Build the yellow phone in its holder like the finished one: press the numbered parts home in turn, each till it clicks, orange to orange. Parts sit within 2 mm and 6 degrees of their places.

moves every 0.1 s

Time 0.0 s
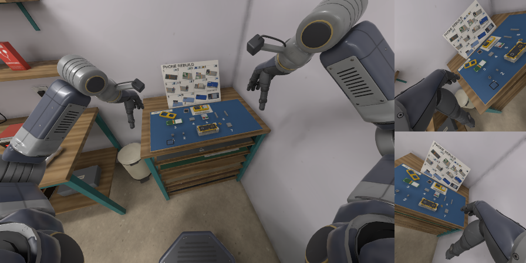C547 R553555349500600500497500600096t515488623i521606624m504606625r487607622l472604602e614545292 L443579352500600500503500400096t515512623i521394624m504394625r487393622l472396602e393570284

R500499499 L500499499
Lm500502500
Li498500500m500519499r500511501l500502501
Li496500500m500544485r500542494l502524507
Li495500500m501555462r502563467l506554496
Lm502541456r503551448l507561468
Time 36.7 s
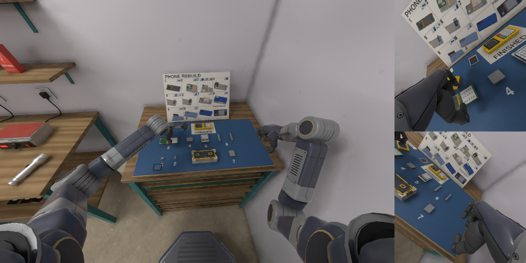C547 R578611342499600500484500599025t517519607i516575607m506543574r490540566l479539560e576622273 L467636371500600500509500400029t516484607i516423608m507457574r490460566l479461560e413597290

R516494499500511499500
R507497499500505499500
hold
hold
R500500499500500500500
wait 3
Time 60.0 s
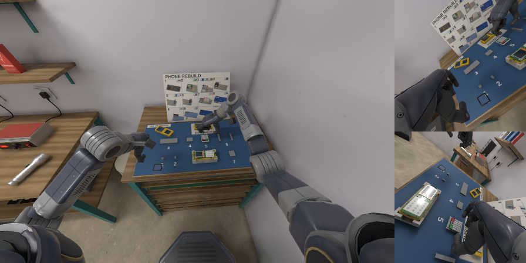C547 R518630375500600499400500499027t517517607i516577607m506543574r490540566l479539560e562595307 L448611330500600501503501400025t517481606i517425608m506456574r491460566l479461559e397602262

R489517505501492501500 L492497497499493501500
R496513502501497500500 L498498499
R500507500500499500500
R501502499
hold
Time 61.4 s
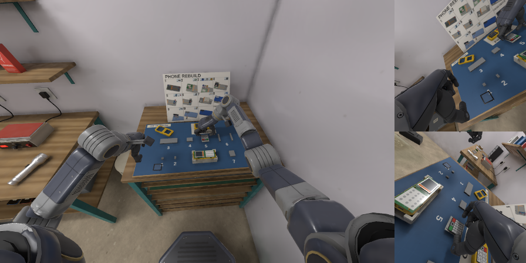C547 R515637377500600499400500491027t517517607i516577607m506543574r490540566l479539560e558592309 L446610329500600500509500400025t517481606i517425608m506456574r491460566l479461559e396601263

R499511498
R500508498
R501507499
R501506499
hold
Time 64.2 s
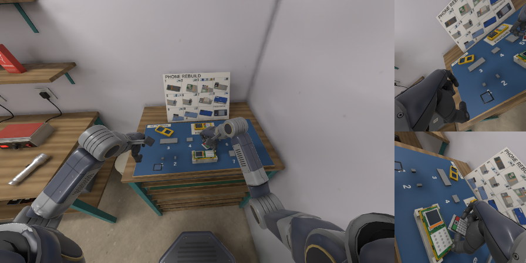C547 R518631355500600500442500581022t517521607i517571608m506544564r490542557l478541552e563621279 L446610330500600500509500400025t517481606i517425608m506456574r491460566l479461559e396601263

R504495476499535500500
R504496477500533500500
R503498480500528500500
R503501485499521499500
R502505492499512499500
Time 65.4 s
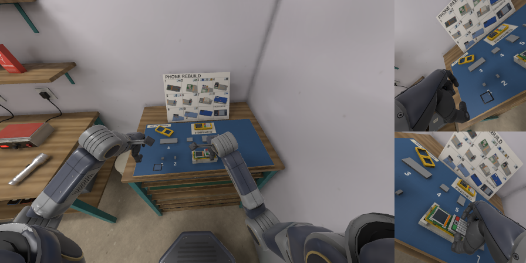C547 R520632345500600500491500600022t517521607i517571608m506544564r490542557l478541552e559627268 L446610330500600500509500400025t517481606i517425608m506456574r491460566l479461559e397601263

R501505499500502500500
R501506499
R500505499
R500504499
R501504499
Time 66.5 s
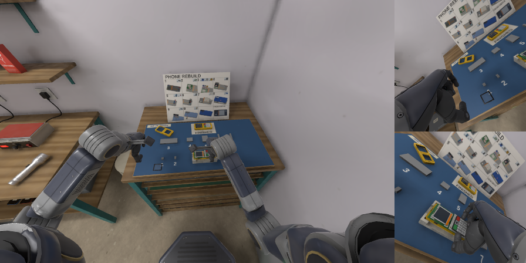C547 R520635345500600500493500600022t516521607i517572608m506544564r490542557l478541552e559627266 L446610330500600500509500400025t517481606i517425608m506456574r491460566l479461559e397601263

Rt499497500i500503500
Rt498496500i499505500
R500499499t499497500i499505500m500500502r500499501l500499501
Rt500498500m500499505r500500502l501498503
Rt501499500m500499507r500498506l500499502
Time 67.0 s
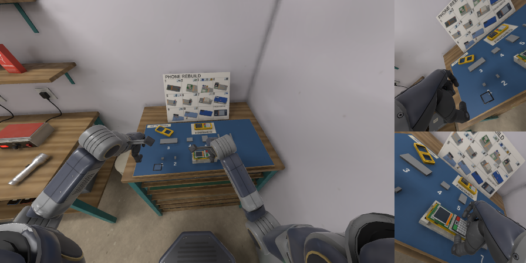C547 R520636345500600500493500600029t515516607i516577608m506544566r490542558l478540553e559627266 L446610330500600500509500400025t517481606i517425608m506456574r491460566l479461559e397601263

R501497499m500500506l501498503
R501494499m500500505r500500504l500499505
R501492499r500500502
R501491499r500500502
R500493499r500500502
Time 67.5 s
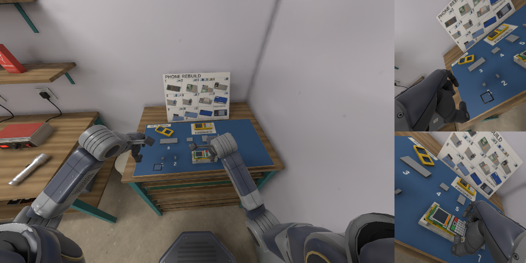C547 R520633345500600500493500600029t516516607i516577608m506543574r490540564l478539559e559627267 L446610330500600500509500400025t517481606i517425608m506456574r491460566l479461559e397601263

Rl501500501
R501499499
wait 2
R501500499t501508499i501492500
R501501499t502512499i502488500
R501502499i501488500
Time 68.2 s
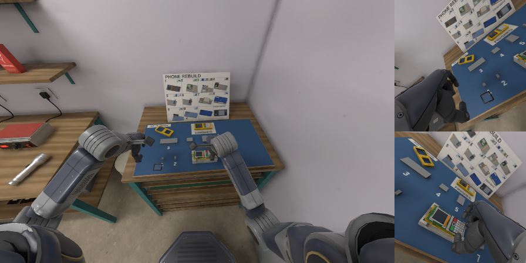C547 R520632345500600500493500600019t517522606i517570608m506543574r490541566l479539560e559627268 L446610330500600500509500400025t517481606i517425608m506456574r491460566l479461559e397601263

Rt501507500i501495500
R501501499t500504500i500496500
R501501499t500504500
R501502499t499495500i500497499
R501502499t500499499i501494498m500500498r500500498l500501498
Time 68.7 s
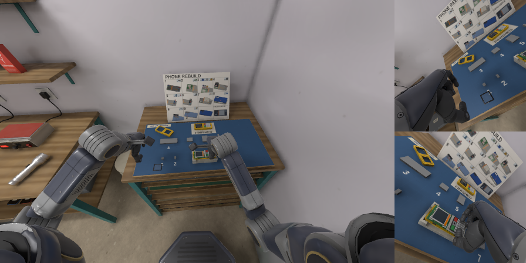C547 R520633345500600500493500600008t517530606i518563608m506543574r490541566l479539560e559627267 L446610330500600500509500400025t517481606i517425608m506456574r491460566l479461559e397601263

R500503499t501500500i500499500m500500501r500499500l500501500
R500504499t500503499i500499499m500501500l500500499
R500507499t500502501i500502501m500501502r500500501l500500501
R501510499t500501500i500500501
R501514499t500502500i500498500m500500499r500501499l500500499
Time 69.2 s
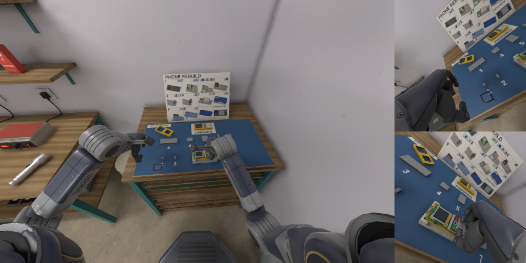C546 R520635346499600501493499600006t518531605i518561606m506544574r490540566l479539559e559627266 L446610330500600500509500400025t517481606i517425608m506456574r491460566l479461559e396601263

R501518499t500504499i500495499m500500497r500500497l500500497
R501520499l501500497
R501521498i500496501m500500497r500500497l501501497
Rm500500497r500500497
R500520496m500500497l500500498
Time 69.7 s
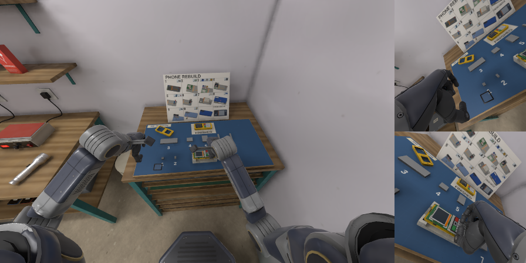C546 R520636347499600503493497600000t517536602i519558603m506544570r491540562l479540555e559628266 L446610330500600500509500400025t517481606i517425608m506456574r491460566l479461559e397601264

Ri500499503m500500497r500500497l500500498
Ri499500503m500500497l500500498
R500518495t500497504i499501504 L501500502500499500500t500497500i500504500
R500509495t500494505i499505505m500500501r499500501l500500501 L502503510500496500500t501491500i500505500
R502497495t500489506i498512505m500500502r499500503l500499504 L503506520500491500500t500496500i500505500
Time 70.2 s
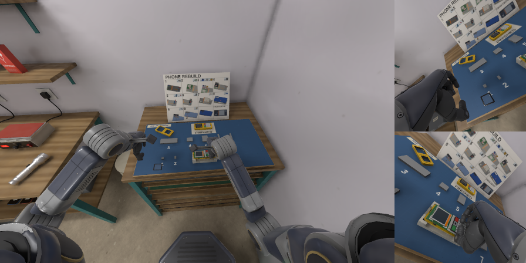C546 R520635346499600501493499600001t517535603i519559604m506544567r490540560l479540554e559628266 L447611333500600500514500401018t517476606i517429608m506456574r491460566l479461559e397601265

R509482496t499485505i497516504m500500508r500500504l500499503 L504510532500485500500i500505500
R519470497t499486502i498515502m500500506 L505513541500480500500t500499500i501505500
R534470496i499507500m500500505r500500502l500500502 L506514544501477500500e520492538
R546478496i500502500r500500502 L506514545501476500500t500497500i500502500e522490538
R551484496500499500500t500499500r500500502 L506515546501477501500t500501500e527491537
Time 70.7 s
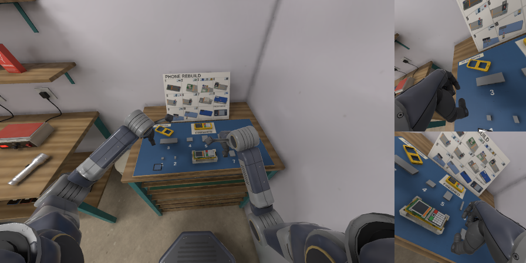C547 R536622344500600500493500600025t516519606i516575607m506544574r490540564l478539558e561626269 L449619356500600500551499414013t517473606i517434608m506456574r491460566l479461559e406598283

R552485496r500500502l501500502 L506515547501477501500t500499499i500503499m500500499r499499499l500500499e531490536
R552485495 L505515547501477500500t500498500i500501500m499500500r499499500l500499500e534488535
R551485496 L505515547501477500500t500499500i500502500m500500499e537485534
R549486496 L505515545501478500500t501499501i500499501m500500501l500500501e540482532
R548486496500499500500 L505515542501479500500
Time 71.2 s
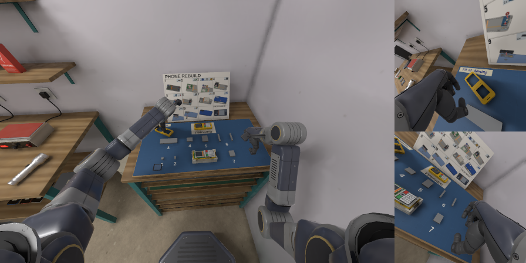C547 R561615343500600500492500600025t517519607i517575607m506544574r490540566l479539559e568625271 L451626379500600499580500439011t517472606i518436608m506457574r490459566l479460560e425590301

R544487496 L503516533501483500500t500499500i500499500
R539489496 L502519522501489500500
R528492497 L500517511501494500500
R517494497 L499513504501497500500
R508496498 L499507500
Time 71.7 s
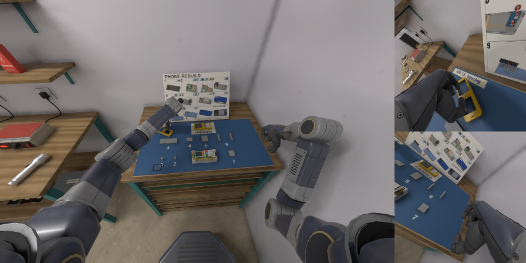C547 R580610341499600500491500600025t517519607i517575607m506544574r490540566l479539559e574622274 L452636390500600500590500456011t517471606i518435608m506457575r490459566l478461560e439586308

hold
L499500499
hold
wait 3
L499499498
R499500499 L498499498
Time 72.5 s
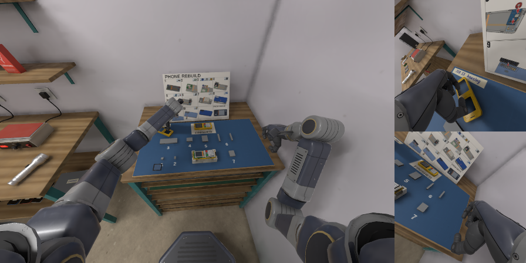C547 R580610342499600500491500600025t517519607i517575607m506544574r490540566l479539559e574621275 L452636390500600500590500456011t517471606i518435608m506457575r490459566l478461560e439586308

hold
hold
R499499499
hold
R496500499t501506500i501494500 L500496498t499507500i499493500
R488502500t501511500i501488501 L500487497500501500500t499510502i499491500
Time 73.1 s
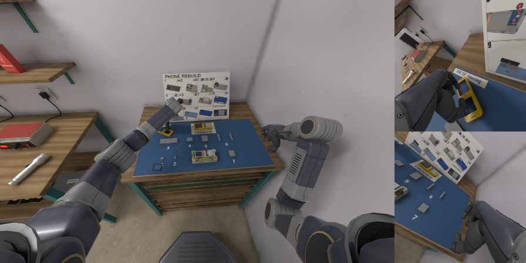C547 R579610342499600500491500600021t517522607i517572608m506544574r490540566l479539559e574622274 L452635390500600500590500456016t517475606i517431608m506457575r490459566l478461560e439586308

R477505501i501489501 L499479493500504500500
R464508501i500495500 L497476481500509500500t500504500
R456510501t499497500i500499499e488506492 L495477468500515500500e462512483
R453511501t500498499i501497498m500500498r500500499l500500499 L494481458500519500500e457515476
R453511502t500500499i500498500m499500500r500500501l500500501 L495484453500522500500
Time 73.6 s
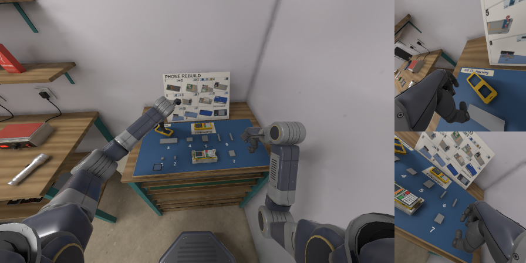C547 R561615343500600500491500600011t517527607i518563607m507544574r490540566l479539559e568625271 L450624378500600501579501438025t517481607i517426608m506456575r490459566l478461560e423591301

R453511502t500503500l500500501 L495486451499523500500
R453512502t500504501m500500501r500500501 L495486451499524500500
R453512502t500501500i500498499r500500499l500500499 L496486451499524500500e468511465
R453512503i500499500l500500499 L496485451499524500500e471508464
R454512502t500500499i500499499 L495485451499524500500e474508462
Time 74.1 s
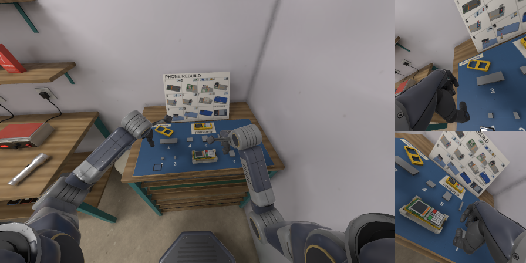C547 R532623345500600500491500600007t517530606i518561608m506543574r490540566l479539559e562626270 L448615349500600501540501408025t517481607i517426608m506456575r490459566l478461560e406599281

R458513502t500501500i500501500 L496486453499523500500e478507463
R470516501r500500501 L497488458499520500500e483506467
R482517500 L498490466499517500500e488504472
R493515500 L499493477499512500500e492502481
R499510500 L500496487499507500500
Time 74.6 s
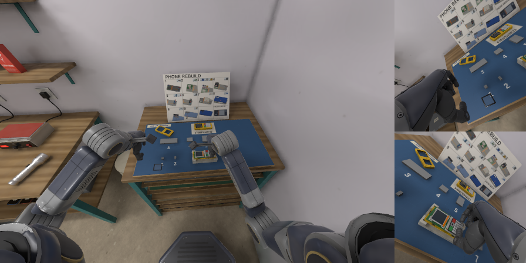C547 R520630345500600500491500600006t517531606i518562607m506544574r490540566l479539559e559626269 L446610332499600501512501401025t517481607i517426608m506456575r490459566l478461560e398602265

R501505499 L500498494
hold
hold
hold
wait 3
L502499499
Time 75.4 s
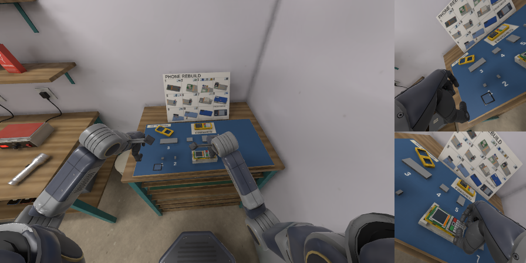C547 R520631345500600500491500600006t517531606i518562607m506544574r490540566l479539559e559627268 L446610331500600500509500400025t517481607i517426608m506456575r490459566l478461560e397602264

R502500499
hold
hold
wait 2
R500501500
hold
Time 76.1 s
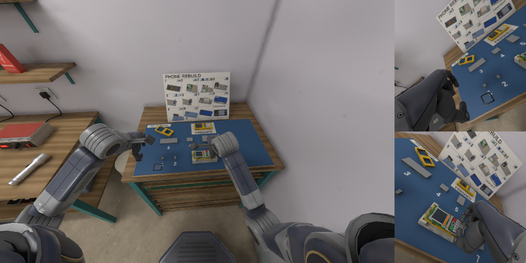C547 R520632345500600500491500600006t517531606i518562607m506544574r490540566l479539559e559627268 L446610331500600500509500400025t517481607i517426608m506456575r490459566l478461560e397601264

R500501499 L501500500
R500501499
R501502499
R501502499
R501502499
